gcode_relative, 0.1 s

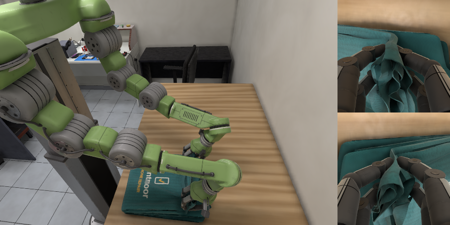R 509 -147 69, -46 -8 -89, -87 -16 46, 1, tips 18 -6 146, 18 11 149, -18 14 149, -18 -5 146. L 471 52 68, -46 -8 -89, 87 16 -46, 2, tips 18 2 146, 18 -16 148, -18 -14 148, -18 5 146. Base. Camera 575 -470 809, -26 72 -64, 96 28 -7

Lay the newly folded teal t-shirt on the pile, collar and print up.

T1 G91 G1 X0.8 Y0.0 Z0.0 A0.0 B0.1 C0.0 S0.0
T2 G91 G1 X1.0 Y-0.2 Z-0.4 A-0.2 B0.2 C0.0 S0.0
